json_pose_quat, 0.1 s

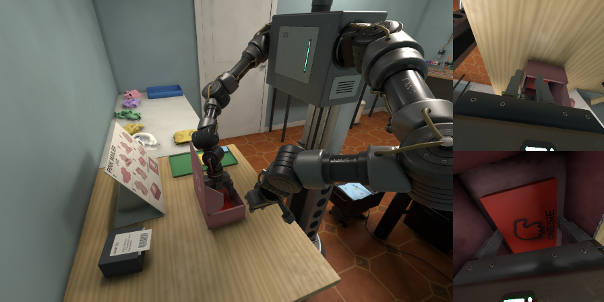R 457 66 19, -1 18 -98, -100 0 0, 110. L 381 263 143, 0 -42 -91, 100 0 0, 30. Base. Camera 645 684 667, -29 -80 -53, -94 35 0
{"right": {"position": [0.457, 0.066, 0.019], "rotation": [0.060, -0.705, 0.704, 0.064], "gripper": 0.110}, "left": {"position": [0.381, 0.263, 0.143], "rotation": [0.153, 0.689, 0.692, -0.152], "gripper": 0.030}, "base": [0.000, 0.000, 0.000]}

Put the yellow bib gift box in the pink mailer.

{"right": {"position": [0.457, 0.066, 0.035]}, "left": {"position": [0.381, 0.262, 0.143]}}
